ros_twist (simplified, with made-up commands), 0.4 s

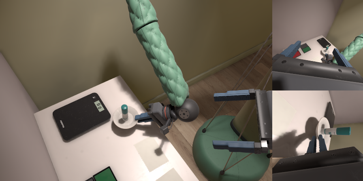R 701 -201 58, 65 -55 -53, 40 -34 85, 10. L 672 74 440, 66 -64 -39, -70 -71 0, 110. Camera 951 182 858, -32 -51 -80, -85 52 0

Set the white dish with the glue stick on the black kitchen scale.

right_twist: {linear: {x: 0.144, y: -0.109, z: 0.000}, angular: {x: -0.01, y: 0.00, z: -0.08}}
right_gripper: {position: 0.000}
left_twist: {linear: {x: 0.000, y: 0.000, z: 0.000}, angular: {x: 0.00, y: 0.00, z: 0.00}}
left_gripper: {position: 0.110}
